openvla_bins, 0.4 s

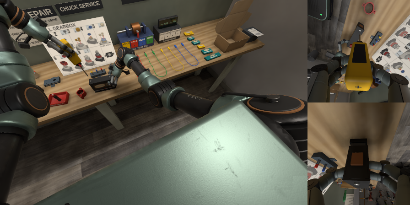R -291 -146 750, -62 46 63, 24 88 -40, 37, tips 0 -29 129, 12 25 131, -12 25 130. L -395 -240 518, 28 21 94, -71 -61 35, 36, tips 0 27 145, 12 -26 146, -12 -26 146. Base. Camera 651, 0 -49 -87

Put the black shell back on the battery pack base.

126 129 128 128 128 128 44 128 128 128 128 128 128 128 128 128 128 128 128 128 128 128 42 128 128 128 128 128 128 128 128 128 128 128 128
